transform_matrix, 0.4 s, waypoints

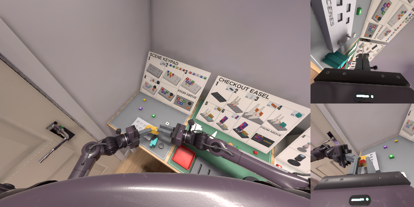R 391 -30 119, 38 91 -15, 83 -41 -39, 23. L 386 33 101, 46 -86 -22, 42 -1 91, 0. Base. Head 0 54. Camera 124 0 719, 58 0 -81, 0 -100 0
right matrix: 0.413 0.828 0.379 0.391 -0.026 -0.405 0.914 -0.030 0.910 -0.387 -0.145 0.119; gripper: 0.023
left matrix: 0.783 0.422 0.457 0.386 0.509 -0.013 -0.860 0.033 -0.357 0.907 -0.225 0.101; gripper: 0.000
base: 0.000 0.000 0.000
head: 0.002 0.948

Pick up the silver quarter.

right matrix: 0.419 0.826 0.378 0.390 -0.017 -0.409 0.912 -0.029 0.908 -0.388 -0.158 0.117; gripper: 0.000
left matrix: 0.783 0.422 0.458 0.387 0.507 -0.005 -0.862 0.032 -0.362 0.907 -0.217 0.103
